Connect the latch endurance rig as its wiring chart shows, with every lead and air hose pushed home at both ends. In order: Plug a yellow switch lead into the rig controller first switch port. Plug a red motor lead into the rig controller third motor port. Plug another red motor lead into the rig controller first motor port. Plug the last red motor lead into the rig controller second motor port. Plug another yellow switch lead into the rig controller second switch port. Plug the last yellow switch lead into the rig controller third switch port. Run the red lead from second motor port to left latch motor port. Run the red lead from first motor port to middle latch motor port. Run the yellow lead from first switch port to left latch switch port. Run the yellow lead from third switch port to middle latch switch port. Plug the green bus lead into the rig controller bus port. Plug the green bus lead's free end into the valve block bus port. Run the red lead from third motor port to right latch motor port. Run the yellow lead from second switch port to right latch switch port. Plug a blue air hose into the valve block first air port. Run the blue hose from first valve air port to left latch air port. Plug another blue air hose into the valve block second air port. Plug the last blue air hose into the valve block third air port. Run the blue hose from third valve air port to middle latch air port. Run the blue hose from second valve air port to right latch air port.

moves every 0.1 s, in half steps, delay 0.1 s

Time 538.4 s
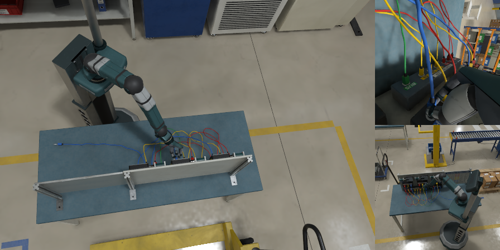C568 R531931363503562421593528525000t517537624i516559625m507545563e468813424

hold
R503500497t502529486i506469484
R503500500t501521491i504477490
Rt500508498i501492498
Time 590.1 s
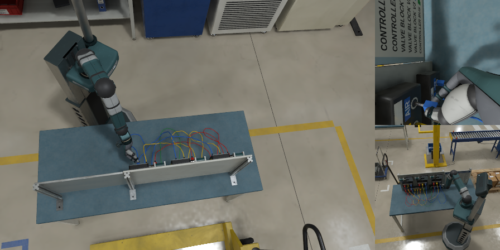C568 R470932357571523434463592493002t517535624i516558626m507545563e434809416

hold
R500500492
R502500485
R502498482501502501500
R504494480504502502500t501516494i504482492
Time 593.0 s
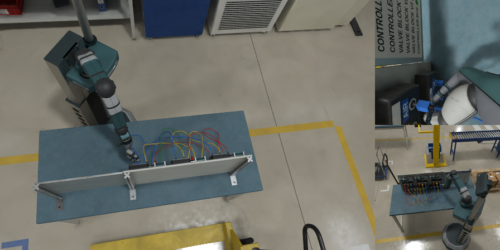C568 R470932357571524433463593494011t515528625i515565626m506543574e435809416

Rt500505500i501494500
Ri501494500
Rt500505500i501494500
Rt500505500i500499500
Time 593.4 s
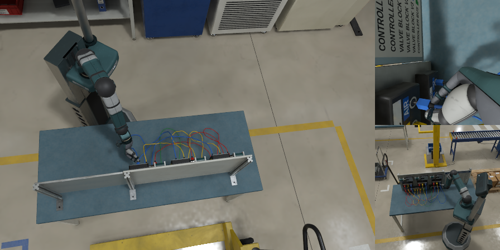C568 R470932358571524433463593494003t515533625i516559626m506543574e435808416

Rt500505500
Rt500505500
Rt500506500
Rt500505498i501493498
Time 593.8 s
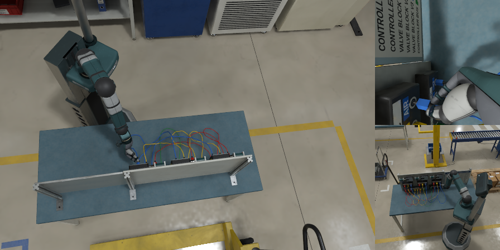C568 R470932358571524433463593494000t515538625i516559626m506543574e435808416

R500500497t501513495i502484495m500500497
R502496487508502503500t502520492i504478492
R504492478514504506500t502521491i504478491m500500497
R506490468510504505500t503520492m500500497
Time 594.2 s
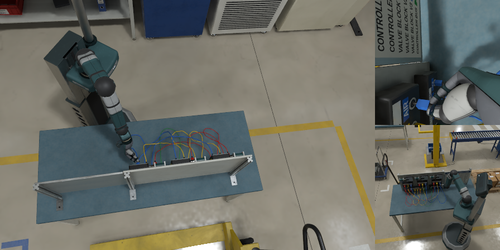C568 R470932358570528434461592499000t515538625i523555626m506543572e434808416

R509492456t502515494i496486494m500500497
R510496464t504512496i500489496m500500497
Rt505513496i502487496m500500497
Rt505512496i502488496
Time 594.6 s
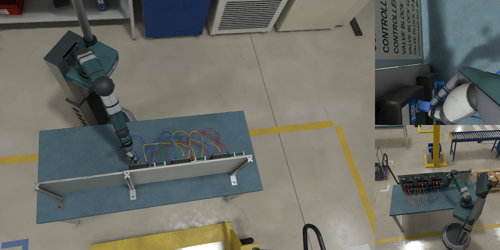C568 R470932354568532434460591502000t511538624i516556626m506544568e433807416

R508496485t504508498i501492497
Rm500500501
hold
R506496486
R502498493m500500502
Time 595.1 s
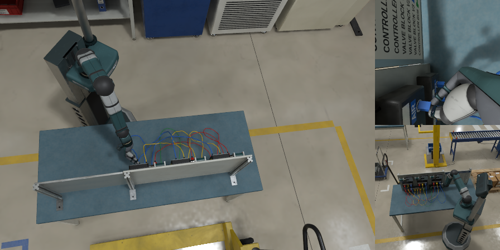C568 R470931354568532434460591502000t511539624i516557626m506544568e433807416

R500500500
R500500500500500500500t504503499i501496499m500500502
R500500500t504496500i500504500m500500502
Rt503491500i499509500m500501503
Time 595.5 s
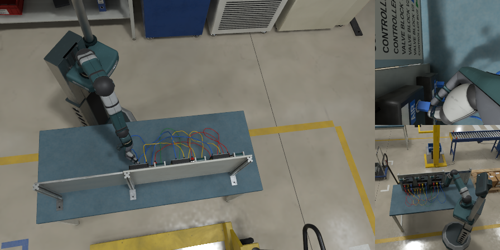C568 R470932354568532434460592502000t512537625i516556626m506544570e433806416

Rt503490500i499510500m500500502
Rt502491500i499507500m500500502
R501500501t501497500m500500502
Rm500500502
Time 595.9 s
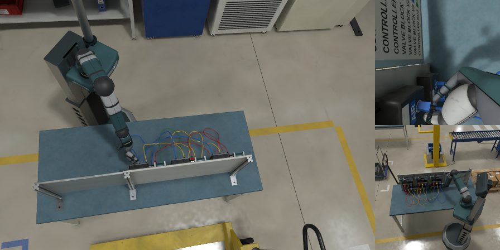C568 R470932354568531434460592502013t515527624i515566626m506544573e433806416

hold
Ri500499500
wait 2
R482492519
R464482541t500497500i500504500
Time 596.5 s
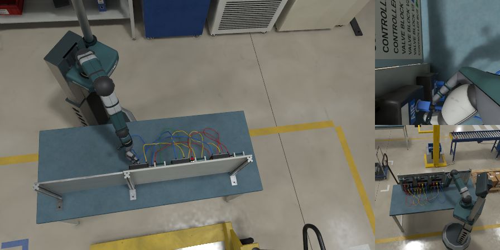C568 R470932354568531434460592502012t516527624i515566626m506544574e433806417

R459466559
R465454568t500495500i500505500
R474444573497492503500t500492500i500508500
R483442570495484507500t500495500i500505500
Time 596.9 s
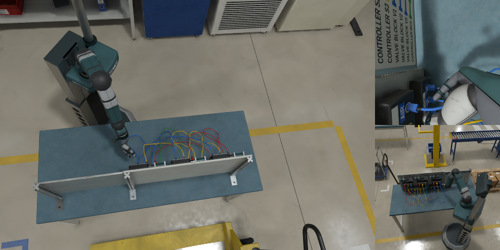C568 R463925365568531434460592502017t515524625i515569626m506544574e430797421

R489452553489474515500t500494500i500506500
R494468532484466521500
R496482517482462525500
R498490510482460528500
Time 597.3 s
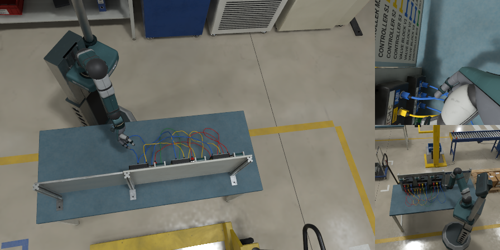C568 R460915377576534444452587487028t515517625i515577626m506544574e427787429

R498490507481460526500
R497490508481462526500
R497490508481462526500
R498488507482462528500
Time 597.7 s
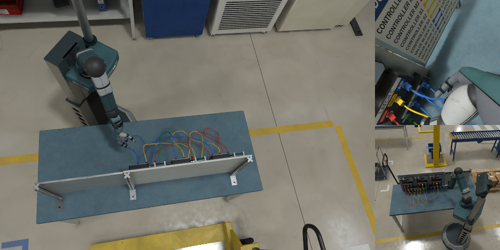C568 R460913380582543462443573461029t515516625i515577626m506544574e425785430

R501488507482462528500
R500490508482462528500
R500490508482462528500
R500490508482462528500
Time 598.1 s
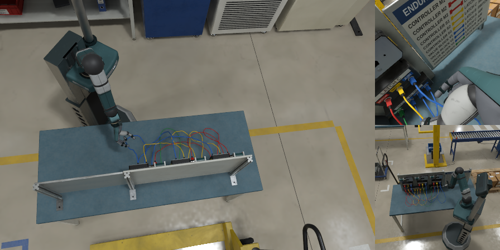C568 R459911382580556478445554436029t515516625i515578626m506544574e423783432

R502490509482462528500
R502488509482462528500
R502488509482462528500
R502490509482462528500
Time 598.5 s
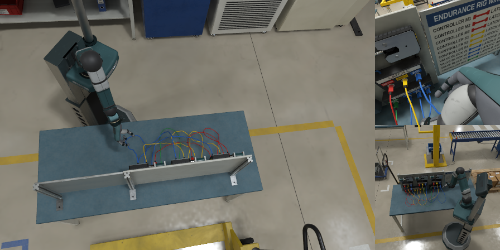C568 R459910384572569492457534416029t515516625i515578626m506544574e421780434

R502490509482464525500
R502490509483466523500
R501494507489478515500
R501498504
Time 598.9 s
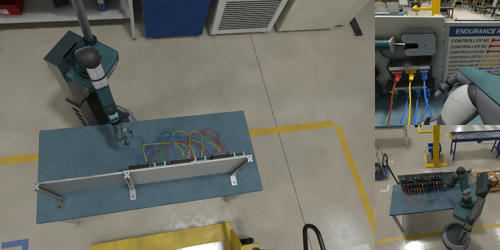C568 R459908386558581499477516404029t515516625i515578626m506544574e420778437

hold
hold
hold
hold
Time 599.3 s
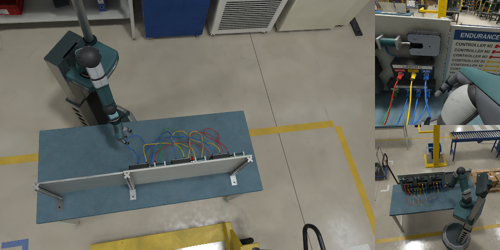C568 R459908387556583500480514403029t515516625i515578626m506544574e420778437

hold
hold
hold
hold
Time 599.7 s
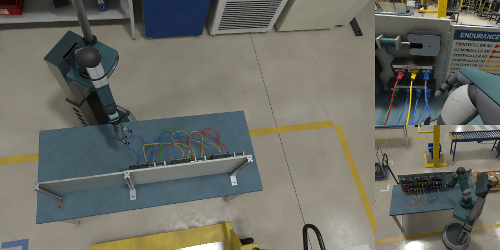C568 R459908387556583500480514403029t515516625i515578626m506544574e420778437

hold
hold
hold
hold
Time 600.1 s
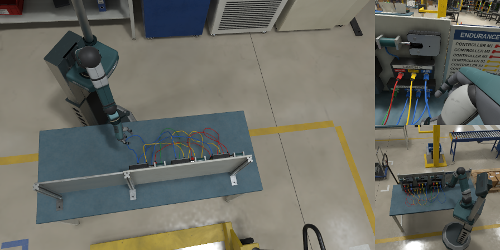C568 R459908387556583500480514403029t515516625i515578626m506544574e420778437

done
